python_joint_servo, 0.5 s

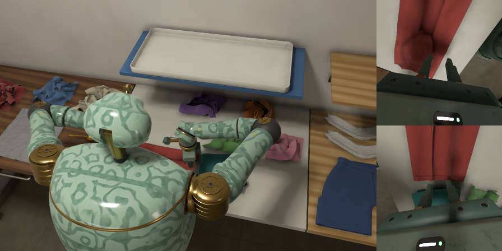R joints 94 29 -109 118 -136 88 -38, 398 -94 73, 11 0 -99, 95 28 11, 32. L joints 83 44 -98 134 94 -101 43, 345 148 84, 11 -2 -99, -98 -16 -11, 34. Torso joints 318. Base. Camera -398 -333 1217, 64 19 -74, 24 -97 -4
right.servo_j([1.642, 0.502, -1.905, 2.063, -2.370, 1.533, -0.661])
right.gripper.move(0.032)
left.servo_j([1.443, 0.770, -1.711, 2.339, 1.638, -1.758, 0.743])
left.gripper.move(0.034)
torso.move(0.318)
base.move(0.000, 0.000, 0.000)

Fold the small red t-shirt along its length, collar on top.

right.servo_j([1.645, 0.502, -1.907, 2.065, -2.365, 1.534, -0.673])
left.servo_j([1.449, 0.757, -1.714, 2.335, 1.649, -1.765, 0.766])
